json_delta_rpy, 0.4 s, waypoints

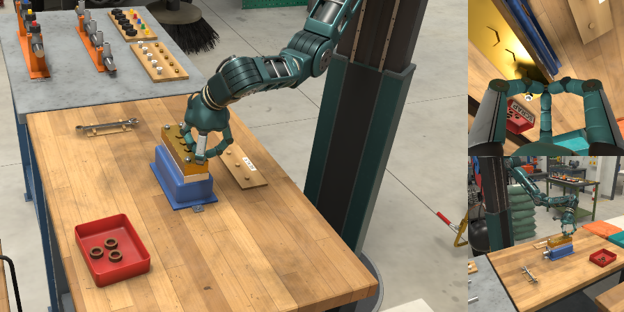R 576 -111 117, 0 -4 -100, 7 100 -4, 8, tips 0 -13 136, 11 6 136, -10 6 137. Base. Camera 1417 470 807, -72 -43 -55, -56 82 9

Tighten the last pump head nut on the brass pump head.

{"arm": {"position": {"x": -0.3, "y": 0.0, "z": -0.1}, "rotation": {"roll": -0.5, "pitch": 0.4, "yaw": -41.2}, "grip": 0.00, "thumb": {"thumb_x": 0.0, "thumb_y": 6.1, "thumb_z": -4.0}, "index": {"index_x": -7.1, "index_y": -4.1, "index_z": -5.0}, "middle": {"middle_x": 8.0, "middle_y": -5.0, "middle_z": -5.9}}, "base": {"forward": -0.1, "left": 0.0, "turn_left": 0.0}}
